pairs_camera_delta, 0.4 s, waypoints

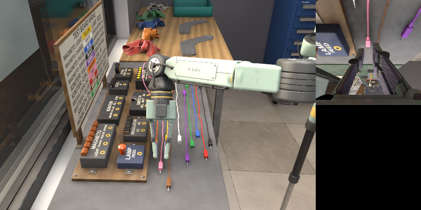R 9 134 819, -1 100 -2, 100 1 -4, 18. Base. Camera 594, -2 -85 -52

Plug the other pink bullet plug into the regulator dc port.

position x=-1 y=+21 z=+13 rotation rx=+0.0 ry=-0.4 rz=-0.3
